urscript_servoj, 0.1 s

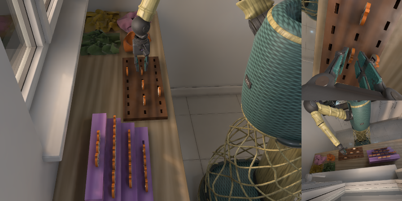R joints 144 31 -1 122 -57 -30 125, 591 -379 70, 0 0 -100, 100 -2 0, 30. Torso joints 664. Camera 669 877 1026, -7 -72 -69, -100 9 1
servoj([2.5128, 0.5421, -0.0090, 2.1337, -0.9962, -0.5197, 2.1743])
rq_move(186)
set_torso([0.664])

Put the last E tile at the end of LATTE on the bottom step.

servoj([2.4796, 0.5257, -0.0180, 2.1311, -1.0075, -0.4789, 2.1864])
